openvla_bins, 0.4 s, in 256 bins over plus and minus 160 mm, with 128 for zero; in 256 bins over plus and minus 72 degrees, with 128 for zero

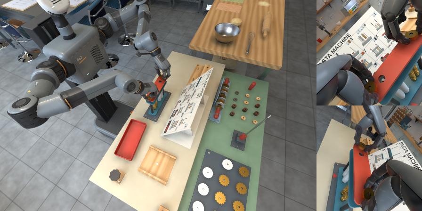R -48 -54 801, 4 53 85, 84 -48 26, 21, tips 15 26 123, 25 62 125, 6 64 124, -13 40 64. L 24 -182 876, 6 53 85, -71 -57 41, 21, tips 18 -27 123, 25 -66 125, 6 -64 124, -13 -40 65. Base. Camera 857, -5 -53 -85

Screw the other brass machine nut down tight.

128 128 128 130 155 171 15 129 130 127 128 127 127 128 127 128 128 128 125 127 128 129 132 161 181 14 127 125 127 128 130 127 128 130 128 128 128 125 128 128 128
